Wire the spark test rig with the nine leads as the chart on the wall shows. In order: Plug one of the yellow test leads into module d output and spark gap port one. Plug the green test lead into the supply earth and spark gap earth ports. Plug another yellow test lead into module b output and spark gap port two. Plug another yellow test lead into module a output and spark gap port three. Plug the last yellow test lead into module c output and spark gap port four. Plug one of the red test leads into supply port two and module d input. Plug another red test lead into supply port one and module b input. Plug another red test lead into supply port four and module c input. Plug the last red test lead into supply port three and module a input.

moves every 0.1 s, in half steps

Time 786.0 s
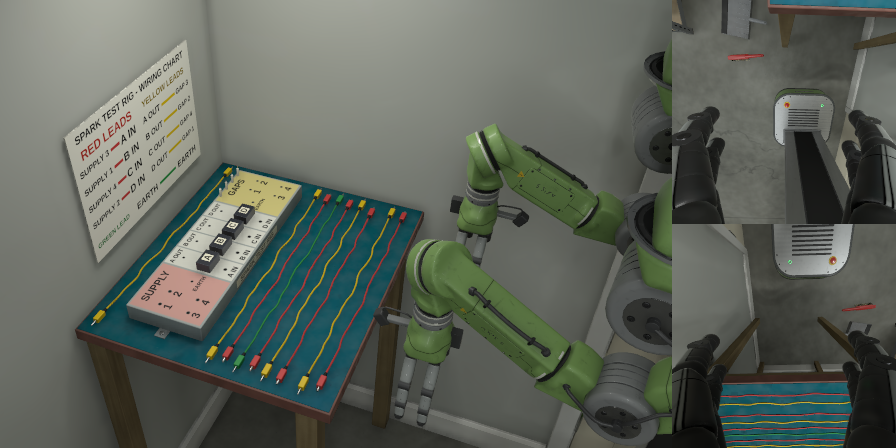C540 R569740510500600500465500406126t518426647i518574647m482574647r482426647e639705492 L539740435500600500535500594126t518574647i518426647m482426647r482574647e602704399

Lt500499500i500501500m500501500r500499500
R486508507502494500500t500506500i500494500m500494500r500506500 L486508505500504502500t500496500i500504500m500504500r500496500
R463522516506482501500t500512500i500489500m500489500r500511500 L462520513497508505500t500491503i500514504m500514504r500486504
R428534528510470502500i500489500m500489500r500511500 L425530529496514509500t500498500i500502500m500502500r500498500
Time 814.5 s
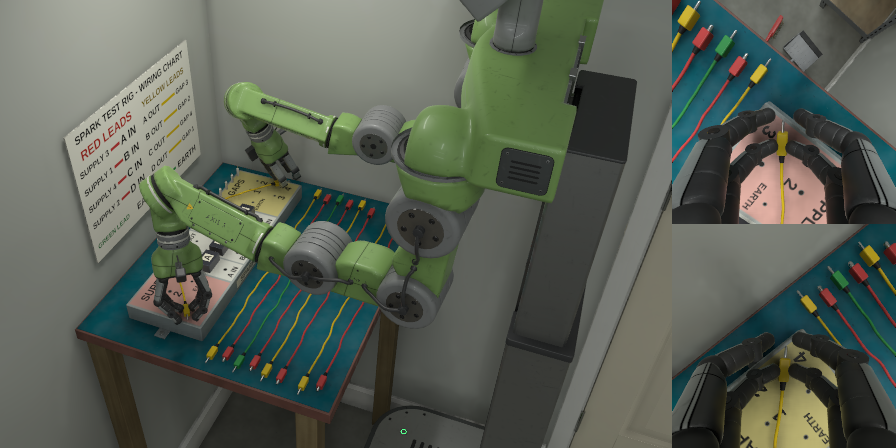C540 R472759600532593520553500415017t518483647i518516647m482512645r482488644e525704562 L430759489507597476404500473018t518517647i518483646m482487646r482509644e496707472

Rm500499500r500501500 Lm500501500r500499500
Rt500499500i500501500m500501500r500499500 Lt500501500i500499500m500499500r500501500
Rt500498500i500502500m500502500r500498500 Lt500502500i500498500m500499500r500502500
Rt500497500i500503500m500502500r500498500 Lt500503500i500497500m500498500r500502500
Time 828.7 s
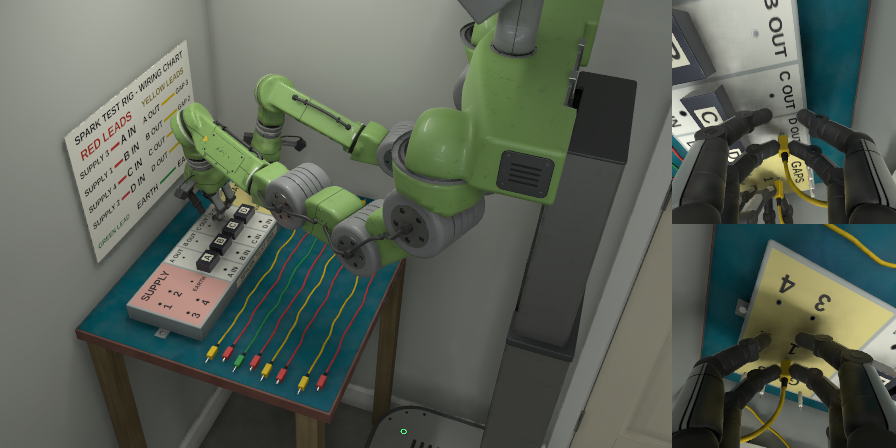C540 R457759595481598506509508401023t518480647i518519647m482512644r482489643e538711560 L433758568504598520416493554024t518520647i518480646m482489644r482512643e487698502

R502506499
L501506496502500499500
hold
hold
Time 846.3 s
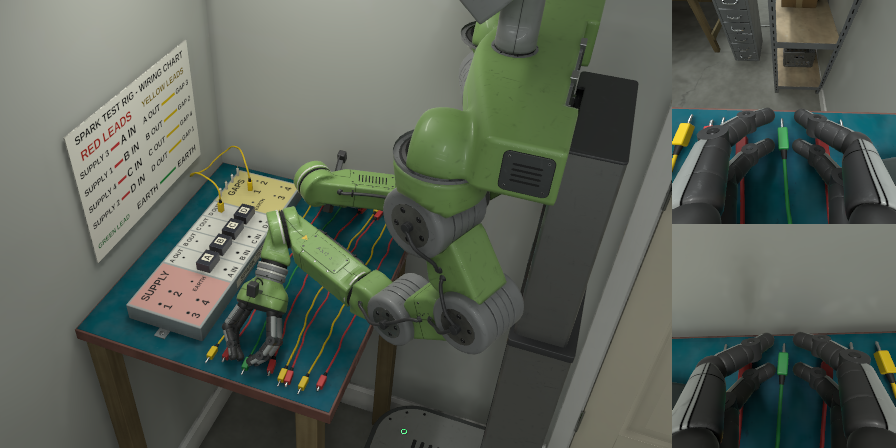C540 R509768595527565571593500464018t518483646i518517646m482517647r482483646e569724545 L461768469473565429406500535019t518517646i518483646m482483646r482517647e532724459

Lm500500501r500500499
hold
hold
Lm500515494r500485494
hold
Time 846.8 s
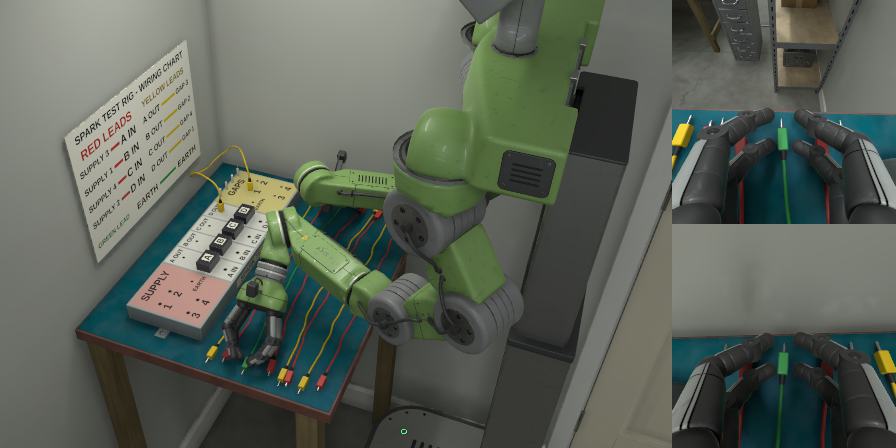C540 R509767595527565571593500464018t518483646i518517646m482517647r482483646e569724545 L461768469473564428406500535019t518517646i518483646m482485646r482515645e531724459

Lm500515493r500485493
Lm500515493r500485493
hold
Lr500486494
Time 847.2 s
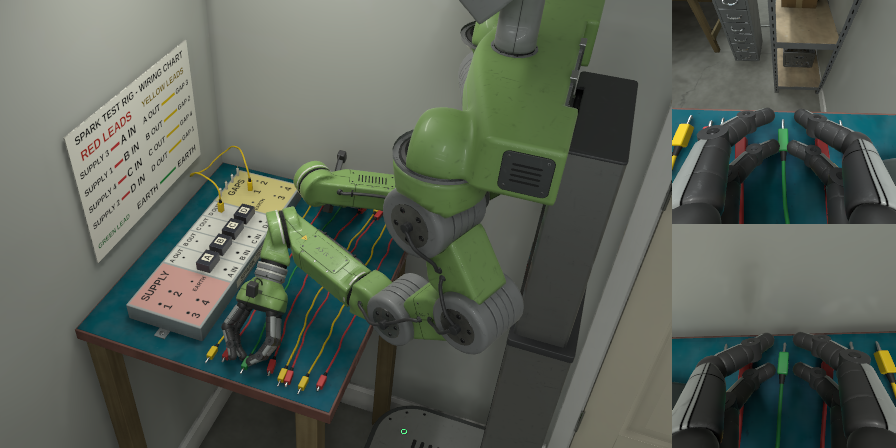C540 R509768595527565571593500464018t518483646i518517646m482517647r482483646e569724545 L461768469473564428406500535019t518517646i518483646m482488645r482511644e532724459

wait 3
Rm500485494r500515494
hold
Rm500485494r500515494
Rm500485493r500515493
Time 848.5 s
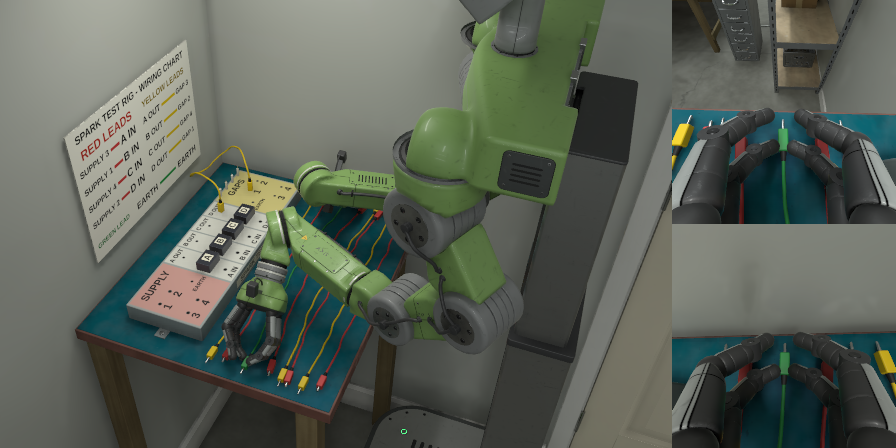C540 R509767595527565571593500464018t518483646i518517646m482511644r482488644e569724545 L461768469473564428406500535019t518517646i518483646m482488645r482511644e532724459

R498486500 L498486501
R494476501497502503500 L495478503504498501500
R487470503492506506500 L490470506510494500500
R481462504487510513500 L485462511518488500500
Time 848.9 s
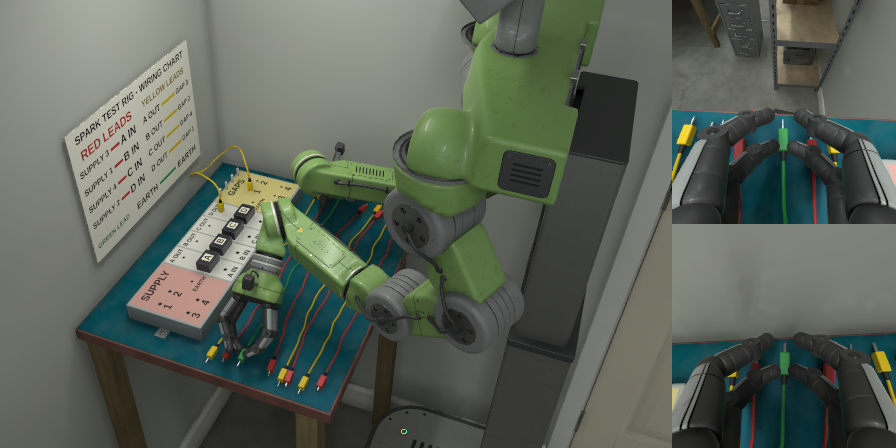C540 R507763595527568568592502462018t518483646i518517646m482511644r482488644e567723545 L459763470475568431405498532019t518517646i518483646m482488645r482511644e530722459

R475458502479516520500 L480458516527484498500
R470458503474522525500e464482512 L477458519537480499500
R466460504471524528500e461480515 L475458521543476500500e471478510
R465460502468526529500e464478520 L474460523543474500500e469484509
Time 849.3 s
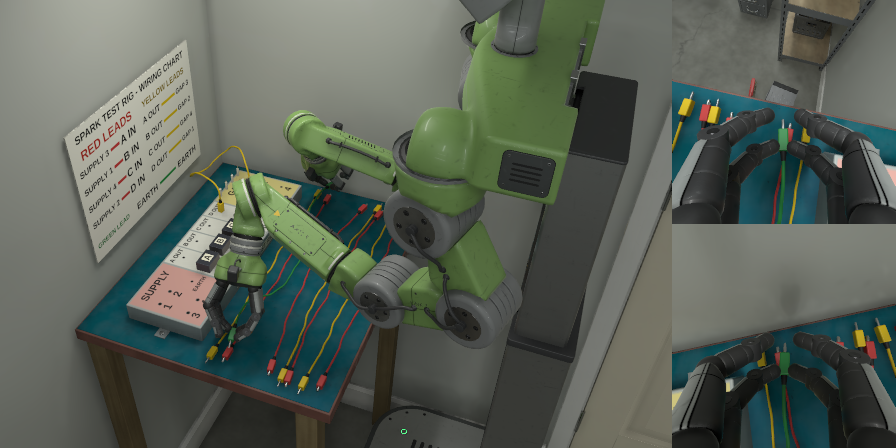C540 R500755595522585548584509446018t518483646i518517646m482511644r482489644e560718547 L453755475484585449402491516019t518517646i518483646m482488645r482511644e525717462

R467460502468526531500e466478523 L474460523543474500500e468484507
R467462502468526531500e472478524 L476462523546474499500e471480501
R467464500468524531500e484488515 L476462523546474499500e472478497
R464462496468524531500e488496514 L476464523545476501500e474478496
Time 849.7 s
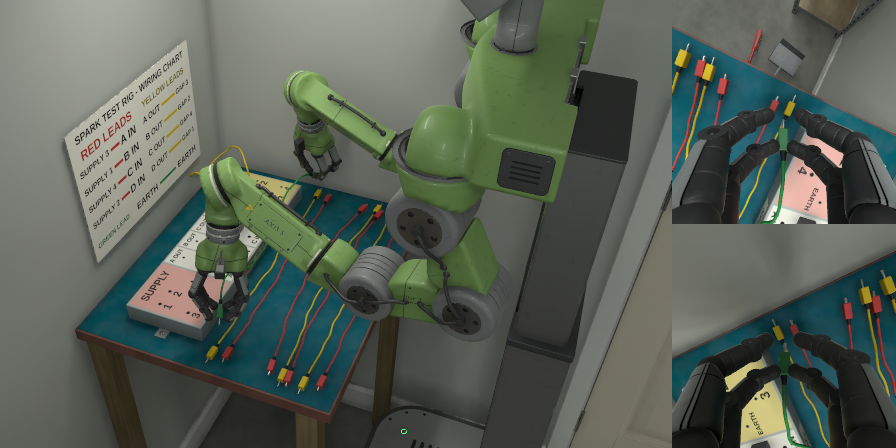C540 R492747594508597523570511430018t518483646i518517646m482511644r482489644e554714552 L448747480492597477401490493019t518517646i518483646m482488645r482511644e519712462

R461464491466526529500e486498515 L477466525545474501500e477486494
R459470490466526529500e484478525 L478470532545474501500e477500494
R455478489468526531500e491486520 L478476540543474502500
R449484482471526534500e494506515 L479486553542474504500e490504498
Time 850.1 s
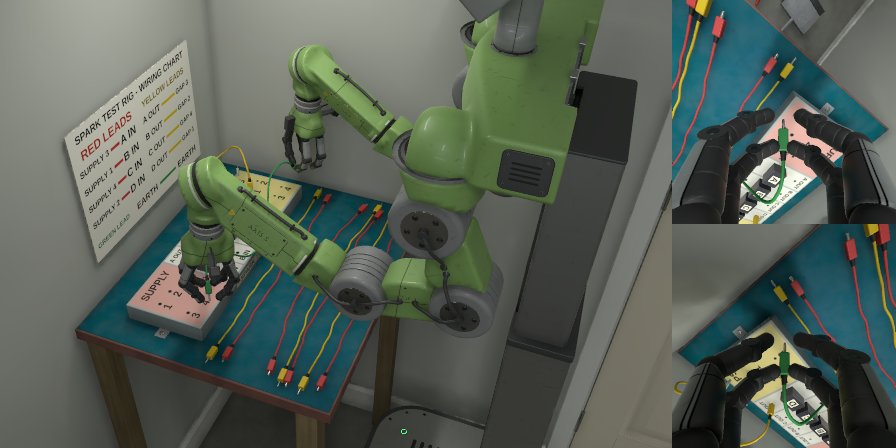C540 R482742591489599500553506415018t518483646i518517646m482511644r482489644e551711557 L443742489492599507404494471019t518517646i518483646m482488645r482511644e514711461

R443494472475528535500 L481496561542472506500
R438506469477530536500 L480506567541470510500
R434520468481530537500 L477518571538470513500
R439532473483528535500 L473530561534472514500
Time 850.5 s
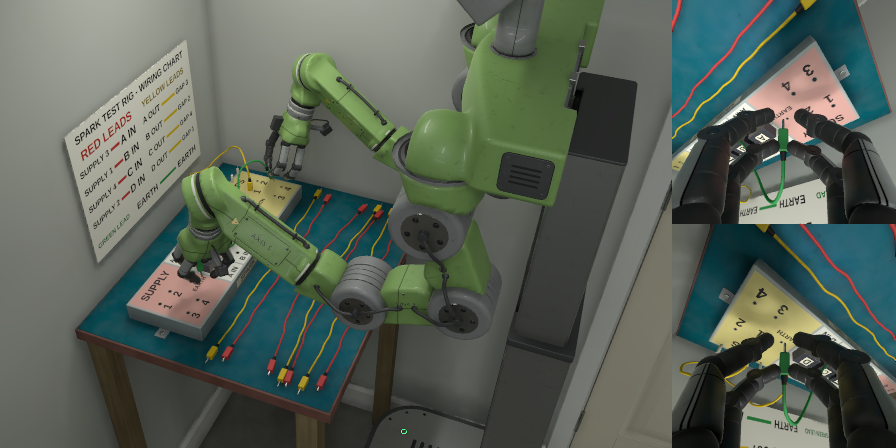C540 R467744584464593490532502405018t518483646i518517646m482511644r482489644e551718557 L437744504480593531413498450019t518517646i518483646m482488645r482511644e515717461

R445540483489524530500 L472538549528476513500
R459542490492518523500 L478542534520482511500
R472540495496514518500 L484540523513488507500
R488532499 L491532510507492506500
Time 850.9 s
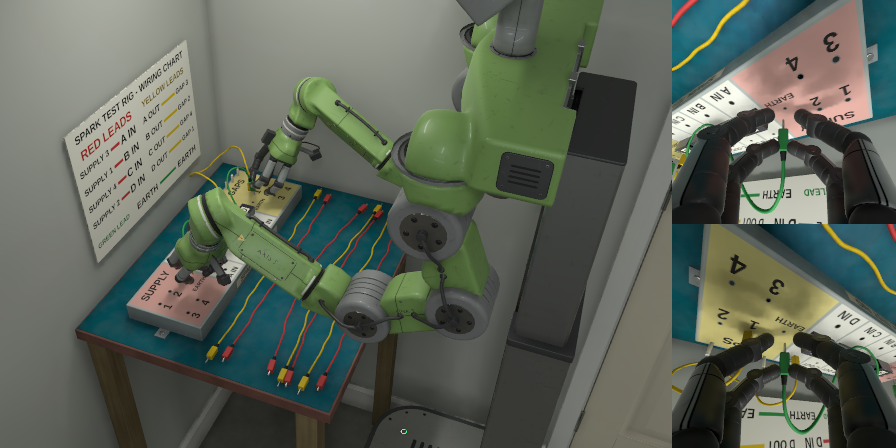C540 R459752583449586489520500402018t518483646i518517646m482511644r482489644e554726555 L432752511471587539420500440019t518517646i518483646m482488645r482511644e517724460

R496520499501502504500 L498520501
R500510498 L502510499
hold
hold
hold
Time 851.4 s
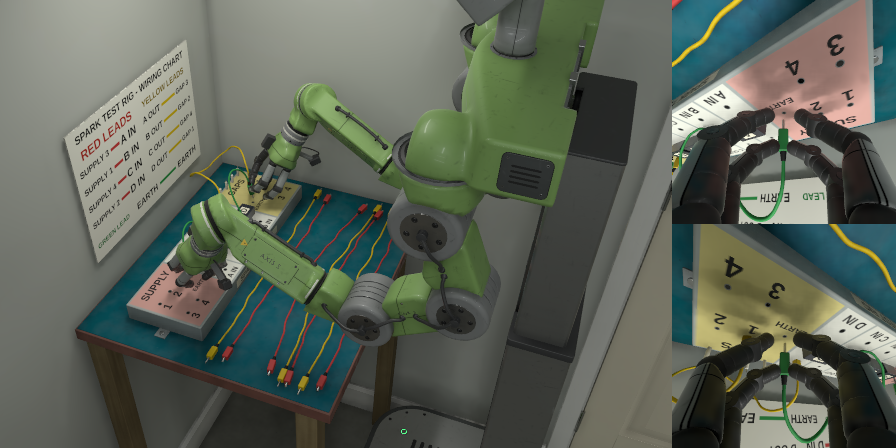C540 R458754583449585490520500402018t518483646i518517646m482511644r482489644e554728555 L431754511469587540420500439019t518517646i518483646m482488645r482511644e518726460

R502504499502500499500 L503506497501500502500
R505510497507500498500 L505512495501500504500
R503510497 L503512497499500504500
R500508498 L500506500
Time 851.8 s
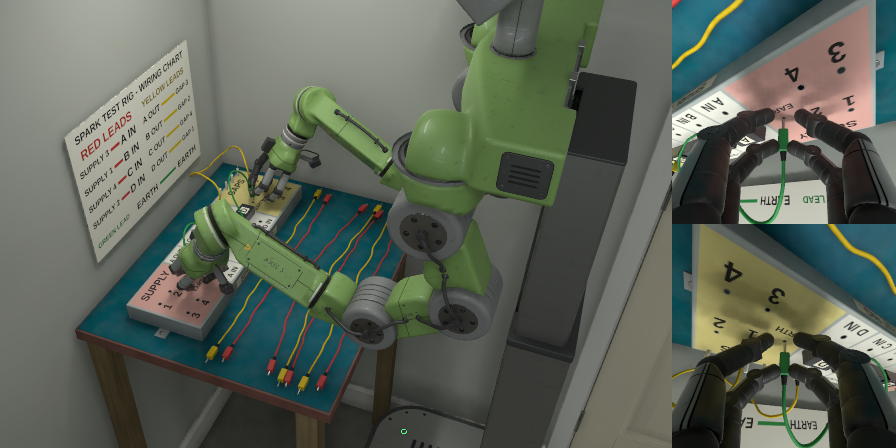C540 R459756582450586492520503402018t518483646i518517646m482511644r482489644e555728554 L432756511468586540420498439019t518517646i518483646m482488645r482511644e520727459

R498506500 L499506504
R496504499 L499506506
R494502499 L499504504
R496502499 L500502502
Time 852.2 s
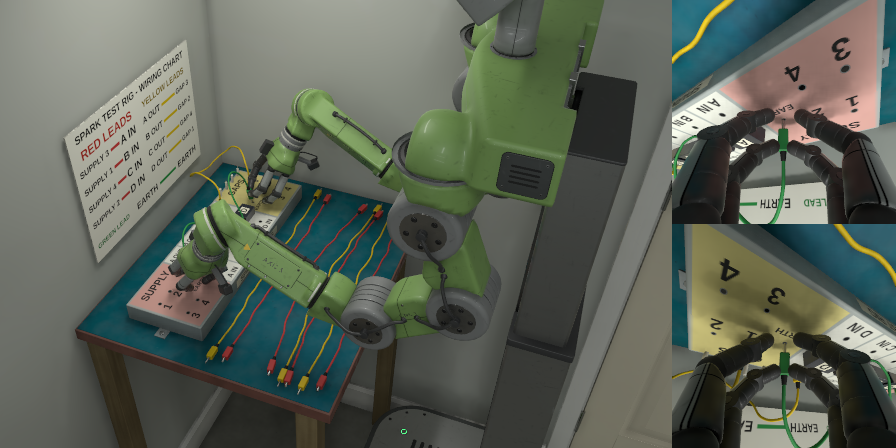C540 R457757582450586492520503402018t518483646i518517646m482511644r482489644e554729554 L431758512468586540420498439019t518517646i518483646m482488645r482511644e519728460

R500504498 L500502500
R504506499 L502504499
R504504499
hold
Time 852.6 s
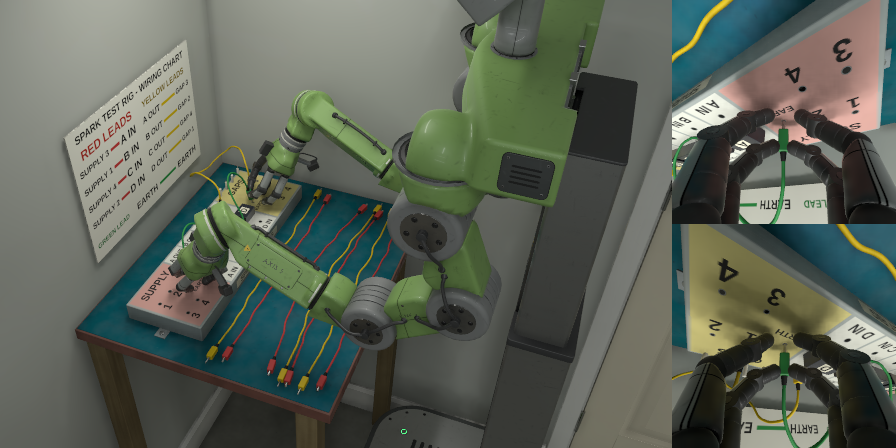C540 R458758582449586492520503402018t518483646i518517646m482511644r482489644e555729554 L431758512467586540420498439019t518517646i518483646m482488645r482511644e520728460

hold
hold
R504500499501500488500 L503500497490500491500
R508500500504500474500 L506498493482500481500
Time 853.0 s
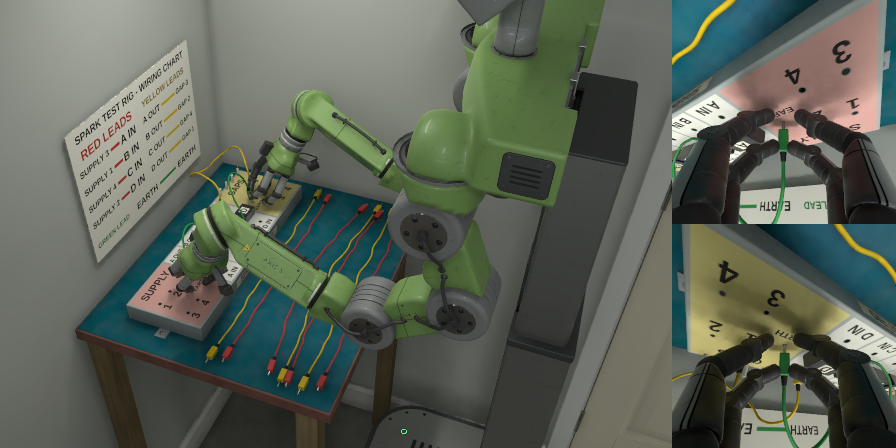C540 R458758582452587493520503402018t518483646i518517646m482511644r482489644e553728554 L431758511469587538420498439019t518517646i518483646m482488645r482511644e518727460

R506500499506500465500 L503498495475500477500e452476530
R504500499507500463500 L503500497471500477500
R502500500505500468500 L500502498474500481500
R502504500504500476500 L502504499480500487500
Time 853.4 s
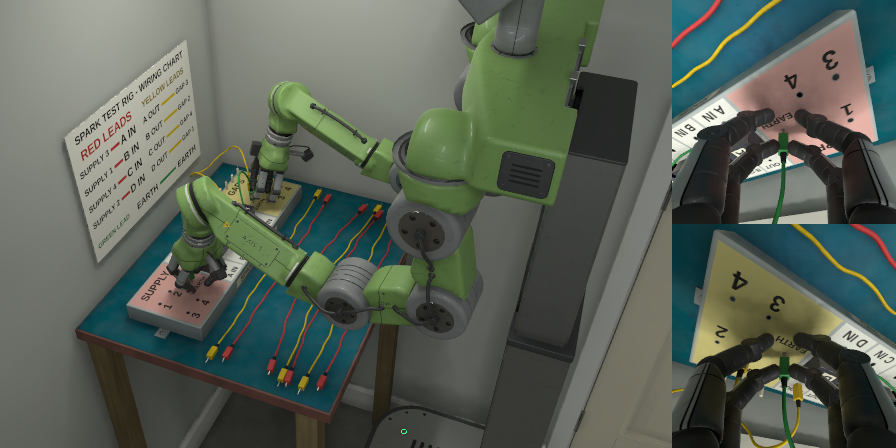C540 R459758583474596497521503402018t518483646i518517646m482511644r482489644e544721557 L432758510483596521420500440019t518517646i518483646m482489645r482511644e509721466

R502506499502500492500 L505508497493500494500
R504508499501500504500 L502508499502500500500
L503508497503500503500
hold
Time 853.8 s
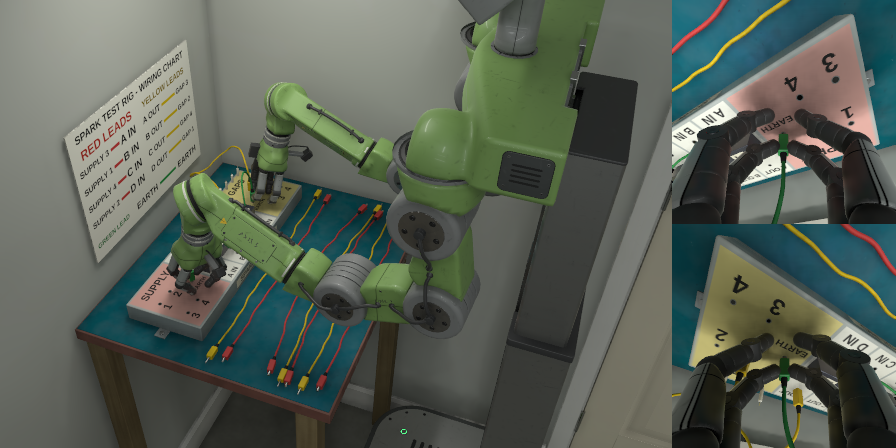C540 R460759583475597498521504402018t518483646i518517646m482511644r482489644e544721557 L432759510485597519420499440019t518517646i518483646m482489645r482511644e508721466

L500506500
hold
hold
hold
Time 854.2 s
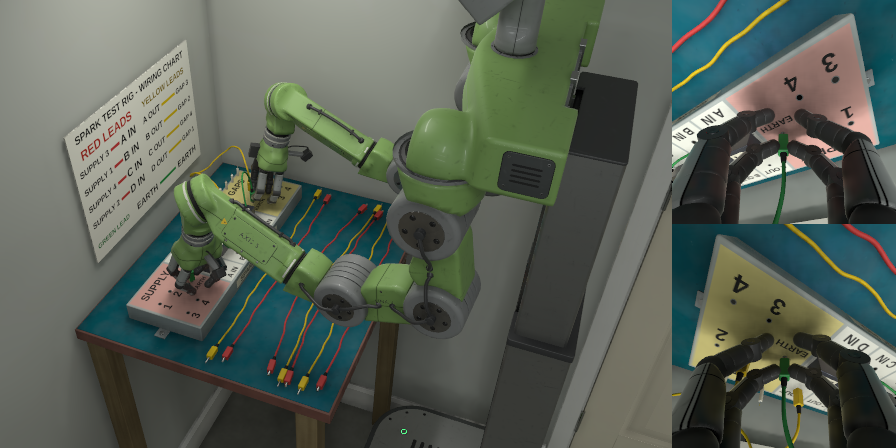C540 R460759583475597498521504402018t518483646i518517646m482511644r482489644e543721557 L432759510484597519420499440019t518517646i518483646m482489644r482511644e508721466

hold
hold
R500500500499502498500m500493497r500507497 L502500500m500507497r500493497
R500496500m500499500r500501500 L500498500499500498500m500501500r500499500
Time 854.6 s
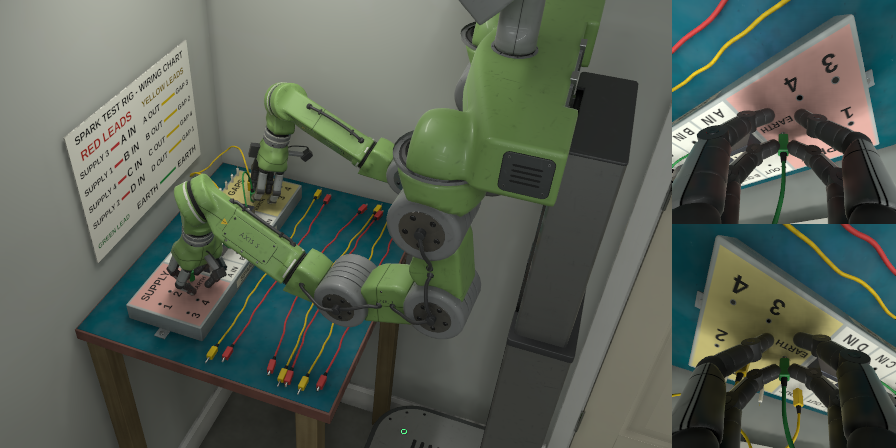C540 R460759583476597498520503402018t518483646i518517646m482511644r482488644e543721557 L432758510484597519420499440019t518517646i518483646m482488645r482511644e508721466

R500494500499500496500t500499500i500501500m500501500r500499500 L500496500497500497500t500501500i500499500m500499500r500501500
R500492498499500494500t500498500i500502500m500501500r500499500 L500492502495500497500t500502500i500498500m500499500r500501500
R497486497501500488500t500497500i500503500m500501500r500498500 L499488504491500494500t500503500i500497500m500499500r500502500
R495482497502500484500i500502500m500501500 L499482506488500489500t500502500i500498500
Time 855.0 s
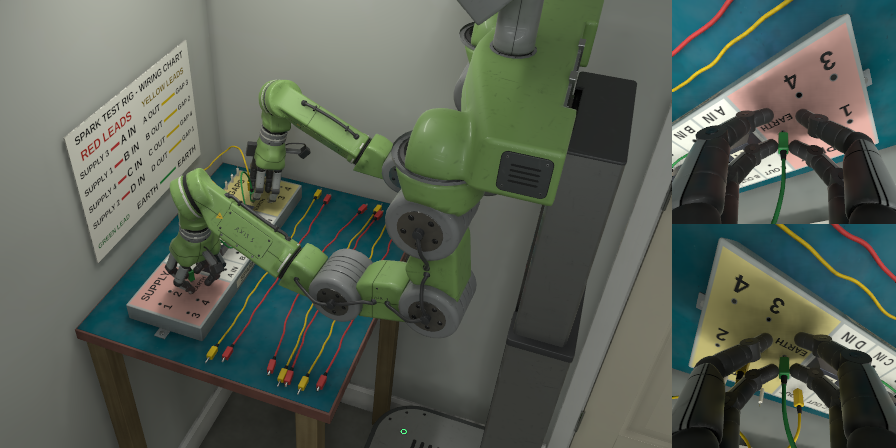C540 R459757583481598498520502402022t518481646i518519646m482513645r482486644e540718557 L432757510488598515420500440022t518519647i518481646m482486645r482513644e506718468

R494482499500502484500 L499484506486500488500m500499500
R496486499499502485500 L497486503488500491500
R498490500m500503500r500498500 L500490502493500494500m500496500r500502501
Rm500505501r500496501 L502494500m500495501r500504502
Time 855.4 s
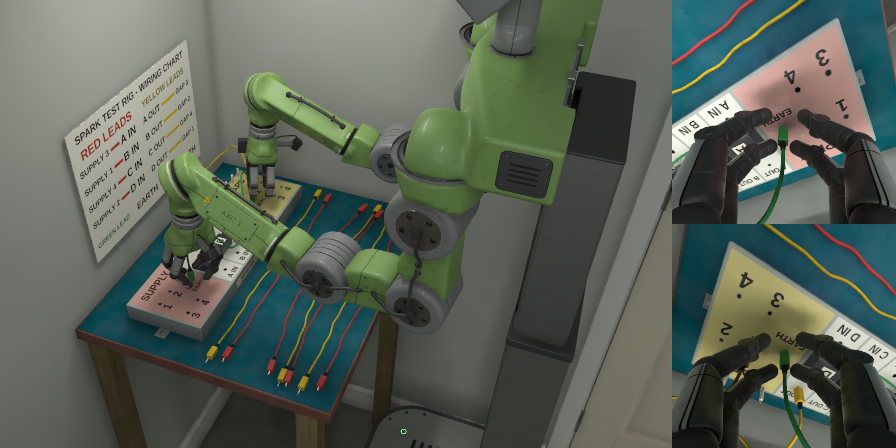C540 R458755583491600498519500402024t518480646i518520646m482514645r482485644e534713559 L431755511495600508420501439024t518520647i518480646m482485645r482514644e501713472

Rr500495502 Lm500495501r500505502
R503498497500500500500m500504502
Lm500498501r500503501
Rm500502501 Lm500507501r500493501
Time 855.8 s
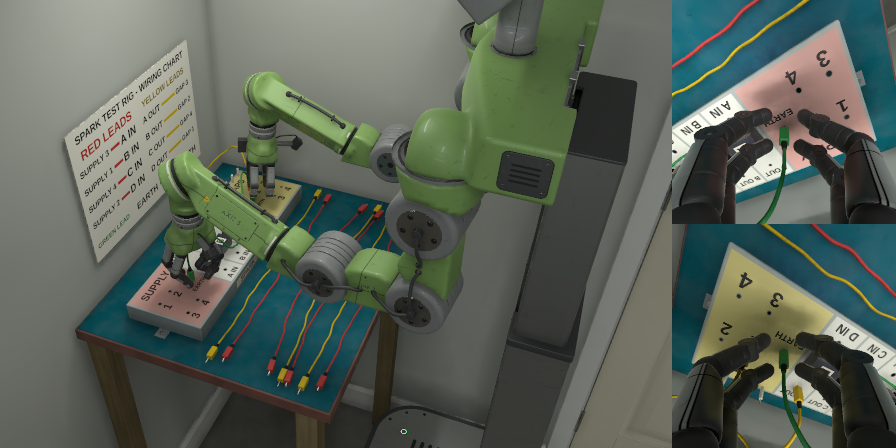C540 R458754582491600498519500402024t518480646i518520646m482520646r482481646e534713559 L431755511495600508420501439024t518520647i518480646m482481646r482519646e501712472

Ri500501500r500499500 Lm500515494r500485494
Lm500515494r500485494
Lm500515493r500485493
Lm500514493r500486493
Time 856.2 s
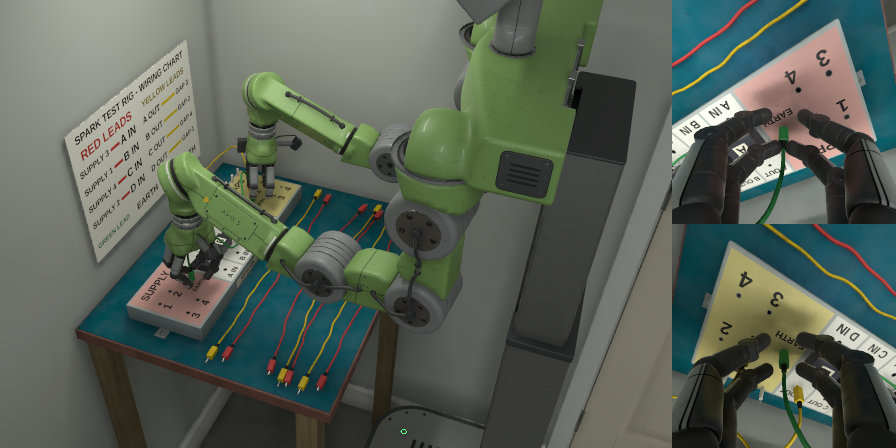C540 R458755582491600498519500402024t518480646i518520647m482520647r482480646e534713559 L431755511495600507420501439024t518520647i518480646m482490643r482509643e501712472

hold
hold
hold
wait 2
Rm500487497r500512497
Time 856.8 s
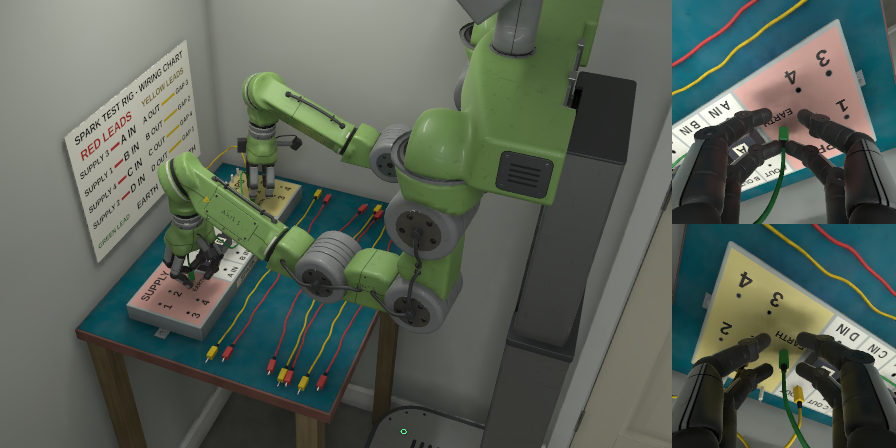C540 R458755582491600498519500402025t518480646i518521647m482520647r482480646e534713559 L431755511495600507420501439024t518520647i518480646m482491643r482509643e501712472

Rm500485494r500515494
Rm500485494r500515494
Rm500485493r500514493
Rm500486493r500514493
Rr500514493
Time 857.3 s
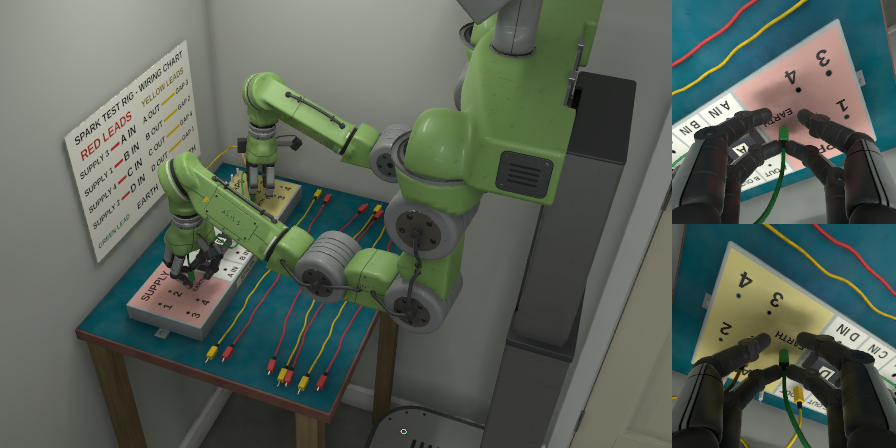C540 R458755582491600498519500402025t518480646i518521647m482508643r482491642e534713559 L431755511495600507420501439024t518520647i518480646m482491643r482509643e501712472

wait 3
R504502499 L502500500
R506508499 L501504502
R506514499 L504510501
R506520499 L504516499
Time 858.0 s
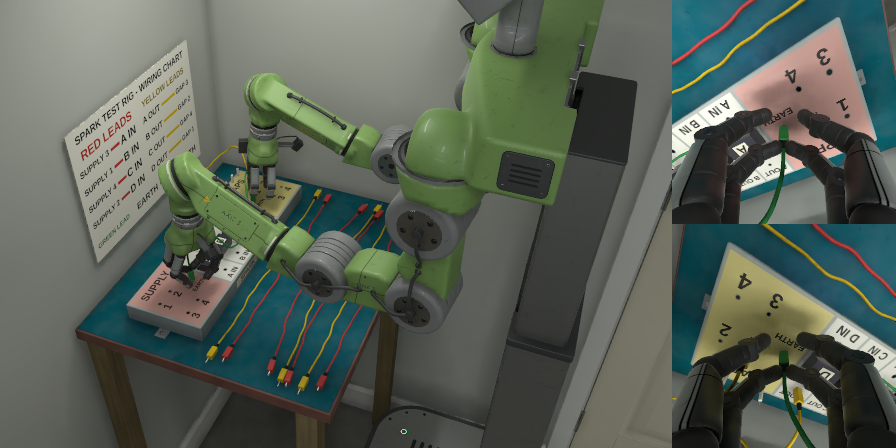C540 R459755582490600498519500402025t518480646i518521647m482509642r482491642e535713558 L431755512495600508420500439024t518520647i518480646m482491643r482509643e500713472

R506524499 L505524497
R508530500 L505528497
R508536502 L507534498
R507540504 L508534500
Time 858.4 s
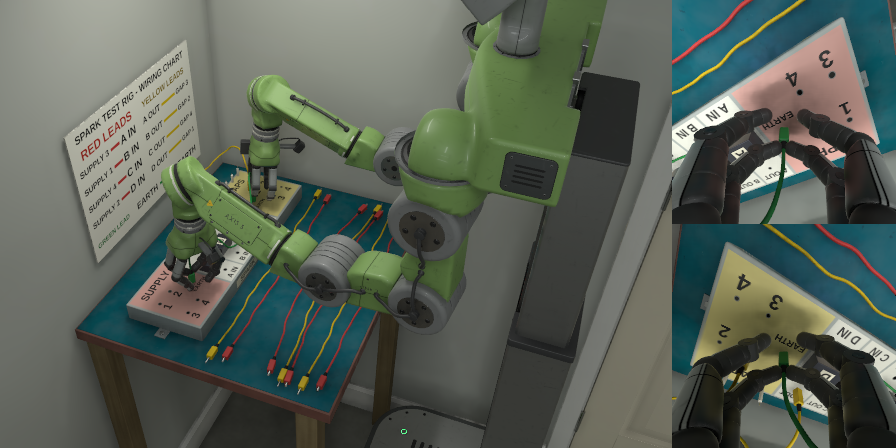C540 R459756582488599499519501402025t518480646i518521647m482509641r482491641e536715558 L431757511493599509421500439024t518520647i518480646m482491642r482509642e501714472

R504538501 L504530501
R503534497 L500530502
R507528496 L500528498
R509526496 L502526492
